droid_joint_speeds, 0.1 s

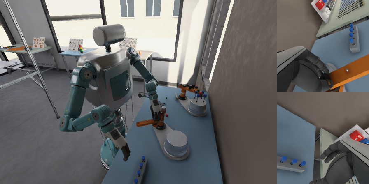R joints 14 41 6 119 32 -92 24, 450 -395 253, 0 0 -100, 98 -20 0, 59, tips 15 10 124, 21 84 125, 4 84 126. L joints 44 10 -57 103 23 -78 31, 451 -46 201, 2 -6 -100, -83 56 -5, 15, tips 16 -29 124, 22 -58 125, 4 -62 125. Torso joints 399. Base. Camera 761 -677 852, -49 70 -53, 83 56 -3

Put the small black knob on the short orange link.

[0.00, 0.00, 0.00, 0.00, 0.00, 0.00, 0.00, 0.38, 0.000, 0.000, 0.000, 0.000, 0.000, 0.000, 0.000, 0.000, 0.000, 0.35, 0.22, -0.05, -0.44, 1.52, 0.54, -1.80, 0.99, -0.004, 0.012, -0.001, 0.000, 0.000, 0.000, 0.000, 0.000, 0.000, 0.000, 0.000, 0.000, 0.00]
